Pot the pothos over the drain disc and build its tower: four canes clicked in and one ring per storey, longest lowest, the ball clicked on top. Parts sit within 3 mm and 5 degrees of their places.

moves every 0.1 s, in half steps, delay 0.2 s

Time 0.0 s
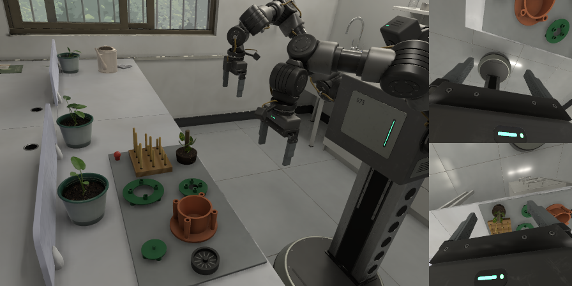C530 R527608551500600500543500410110e572532595 L552612440500600500457500590110e612540421

hold
R500494500 L500494500
R500480500e500482500 L500480500e500482500
R502462500e500464500 L502464500e500464500
R502452500e502454500 L502452500e500454500
R502452500e502454498 L502452500e502454502
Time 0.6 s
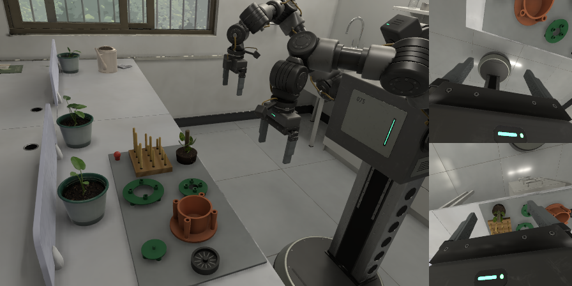C530 R527605551500600500543500410110e572530595 L551609440500600500457500590110e612539422

R500460500e498458500 L500458500e500458500
R500474500e496470502 L500474500e498468496
hold
hold
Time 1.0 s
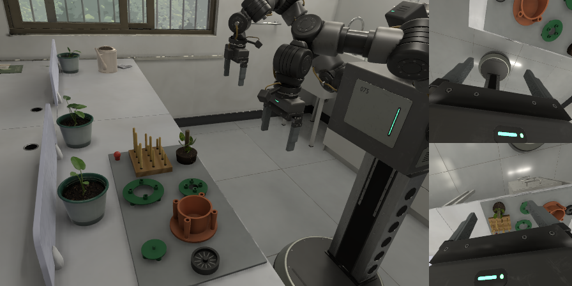C530 R527596551500600500543500410110e572521595 L552599440500600500457500590110e612529422

hold
L500498498
hold
hold
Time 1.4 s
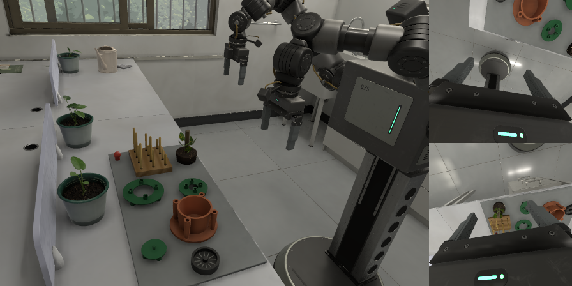C530 R527595551500600500543500410110e572519595 L552599440500600500457500590110e612528421

B506500499
B518500498
B532500496
B544500494
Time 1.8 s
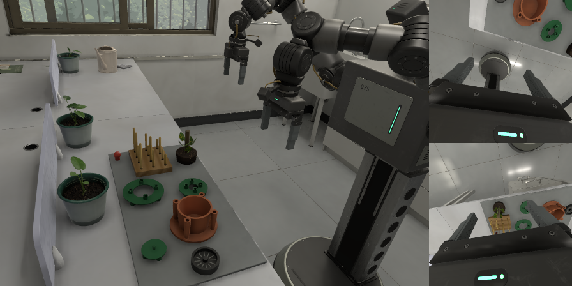C530 R526595551500600500543500410110e571519595 L551599440500600500457500590110e612528421

B553500493
B559500493
B562499492
B561499492
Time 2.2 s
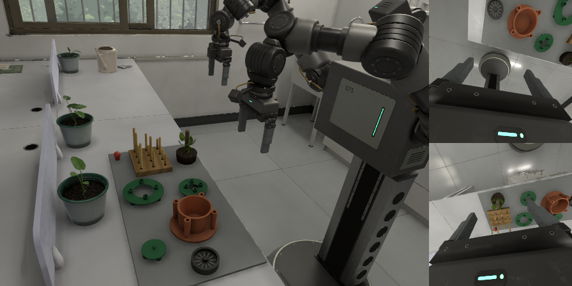C530 R508595544500600500541500409110e556519589 L531599433500600500458500591110e594528414

B555500494
L502498502 B549500496
B539500495
B525500496
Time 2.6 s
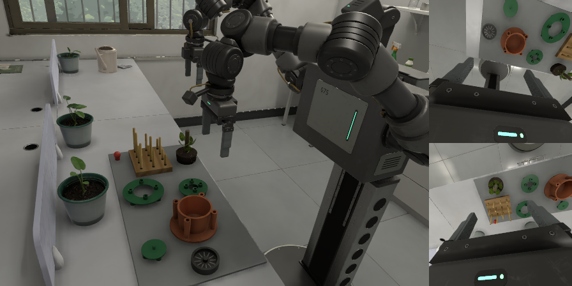C530 R485596537500600500540500408110e535519580 L506599425500600500460500592110e569528405

R508496503 B512500498
hold
hold
hold
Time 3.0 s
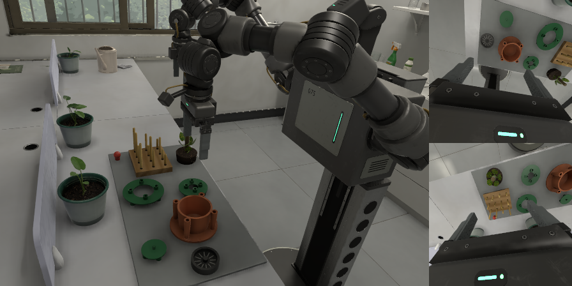C530 R477596534500600500539500408110e524519576 L496600423500600500461500592110e556528401

hold
hold
hold
hold
